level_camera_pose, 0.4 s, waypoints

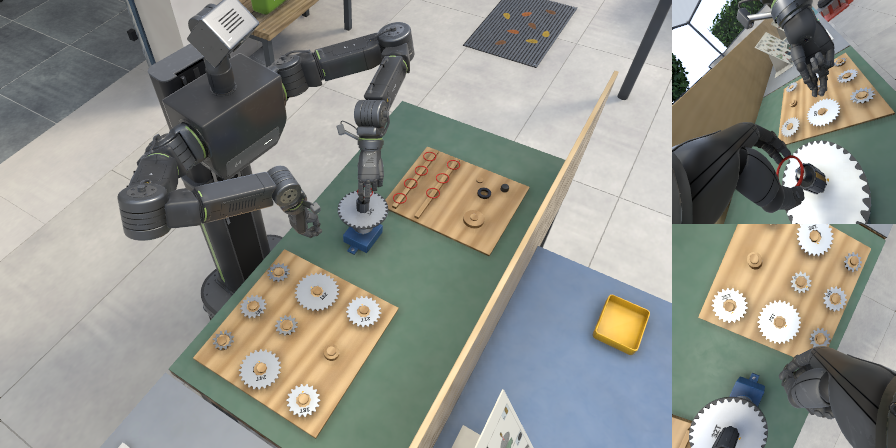R -81 1062 863, 65 57 50, -46 82 -35, 0, tips 20 61 89, 18 69 105, 2 66 107, -8 27 57, -17 28 51. L 29 1059 958, -1 100 1, 6 -1 100, 37, tips 13 -15 104, 20 -64 105, 5 -64 105, -8 -35 51, -18 -34 47. Base. Camera 1259, -3 78 63, 100 4 0
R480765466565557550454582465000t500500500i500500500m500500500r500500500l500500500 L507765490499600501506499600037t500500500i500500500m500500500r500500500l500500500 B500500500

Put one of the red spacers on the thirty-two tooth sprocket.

R480766466565557550454582465000i500499500r500500501l501500500 L506771489499600500505500600023t500494499i500502500m500502500
